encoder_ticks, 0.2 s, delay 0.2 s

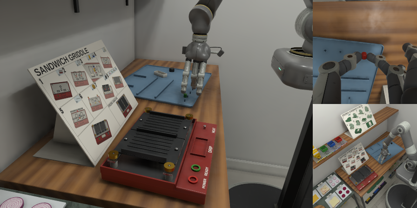R joints 1 23 -3 131 1 31 -107, 459 -13 950, 1 5 -100, 5 100 5, 10, tips 0 -19 175, 30 95 176, 0 14 178, -30 98 176. Torso joints 830. Base. Camera 403 980 1301, 20 -89 -42, -97 -23 3
2064,2304,2016,3533,2061,2406,829,10,0,-19,175,30,95,176,0,14,178,-30,98,176,830,0,0,2048

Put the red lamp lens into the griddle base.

1965,2252,2047,3532,2004,2467,890,0,0,-10,172,30,95,176,0,1,172,-30,98,175,830,0,0,2048
